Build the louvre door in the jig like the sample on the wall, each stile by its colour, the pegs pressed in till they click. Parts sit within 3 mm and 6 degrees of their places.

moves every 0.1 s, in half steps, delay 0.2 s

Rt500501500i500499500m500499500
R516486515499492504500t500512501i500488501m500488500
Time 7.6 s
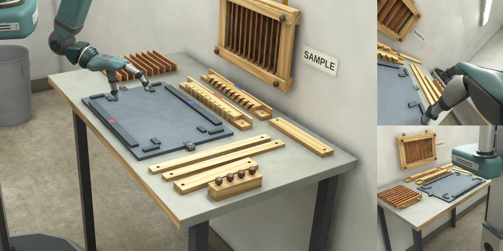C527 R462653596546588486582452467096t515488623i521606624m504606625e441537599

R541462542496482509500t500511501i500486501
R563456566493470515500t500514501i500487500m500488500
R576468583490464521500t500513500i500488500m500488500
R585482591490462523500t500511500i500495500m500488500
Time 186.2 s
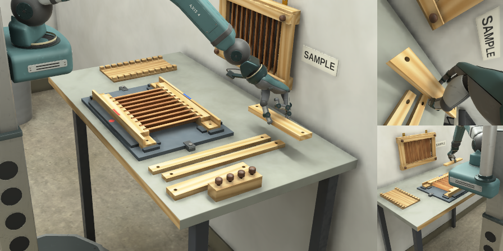C527 R566674601514592463594499534026t515518624i515574625m506544564e468569617

R403476474494502501500
R434484482
R468492488
hold
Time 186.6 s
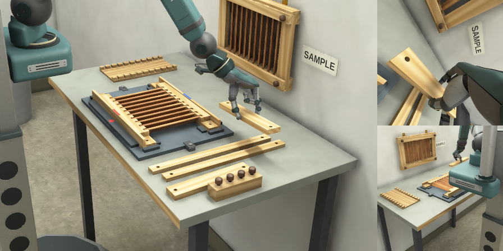C527 R544668596515590459594499533026t515518624i515574625m506545564e458551615

hold
R500500498
hold
hold
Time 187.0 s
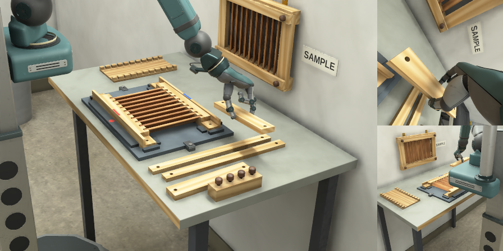C527 R542668595514590458594500533026t515518624i515574625m506545564e456548615

B500500501
B498500505
B496500512
B494500520
R498498502 B493500527
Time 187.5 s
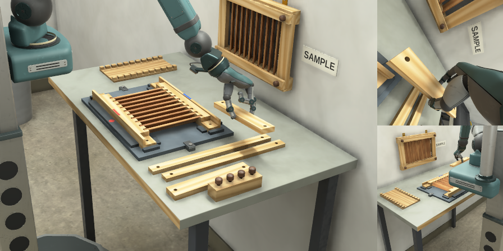C527 R542668596514590458594501534026t515518624i515574625m506545564e456548615

B490500534
B488500540
B486499547
R500498500 B485499553
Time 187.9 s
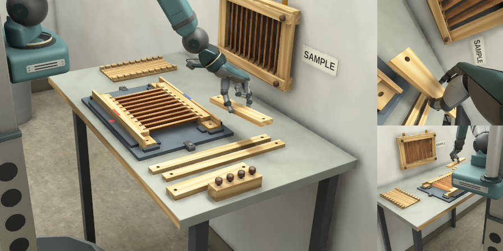C527 R540668608518590460591501541026t515518624i515574625m506545564e453548619

R502500502 B483499559
R500500502 B481499562
B480499568
B479499572
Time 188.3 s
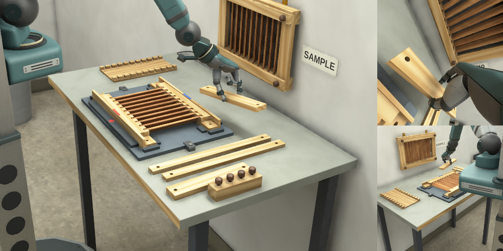C527 R535668630524590463584501555026t515518624i515574625m506545564e448548626

B477498578
B476498581
R498498500 B475498584
B475498585
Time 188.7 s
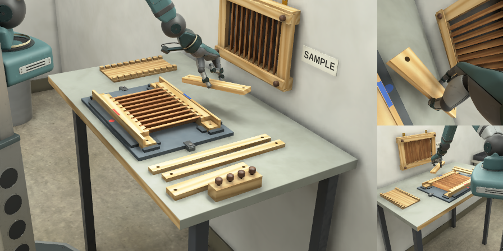C527 R520668661532590470568500573026t515518624i515574625m506545564e435548638

R500500502 B474498588
B474498589
B473497590
B473497591
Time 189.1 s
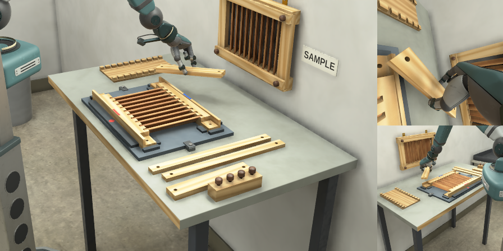C527 R500668685537590477551500586026t515518624i515574625m506545564e424548644

B474497589
B474498586
B474498586
B474498585
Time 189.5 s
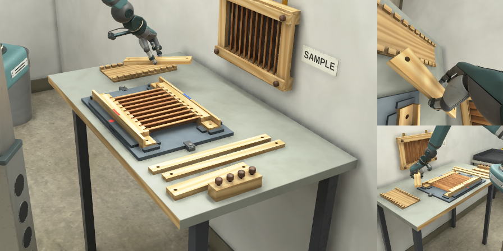C527 R467668710542590489524500597026t515518624i515574625m506545564e404548649

B476498584
B477498580
B478498576
B479498571
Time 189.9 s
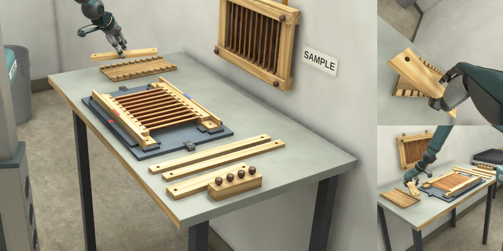C527 R438668721544590498503500600026t515518624i515574625m506545564e392548648

B480498567
R500500500 B481498562
B483498557
B485498551
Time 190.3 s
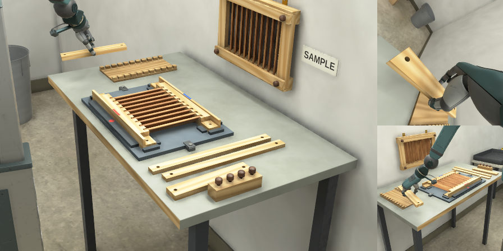C527 R410668727543590507483500599026t515518624i515574625m506545564e378548646

B487499545
R500500502 B488499539
R502498500 B491499532
B493499527
